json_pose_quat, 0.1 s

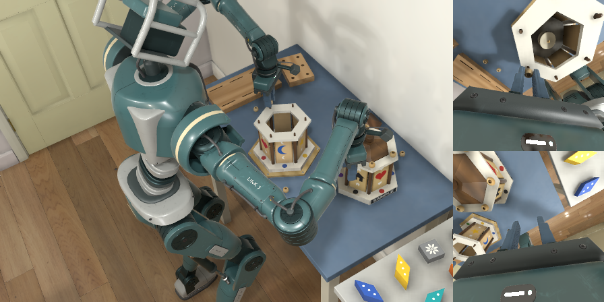R 340 -412 242, 0 0 -100, -42 -91 0, 36. L 366 -12 179, 0 0 -100, -84 -54 0, 17. Base. Camera -323 -1111 1413, 28 61 -74, 84 -53 -12
{"right": {"position": [0.340, -0.412, 0.242], "rotation": [0.000, 0.977, -0.214, 0.001], "gripper": 0.036}, "left": {"position": [0.366, -0.012, 0.179], "rotation": [0.000, -0.877, 0.480, -0.001], "gripper": 0.017}, "base": [0.000, 0.000, 0.000]}

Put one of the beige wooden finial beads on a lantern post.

{"left": {"position": [0.367, -0.010, 0.175], "gripper": 0.008}}
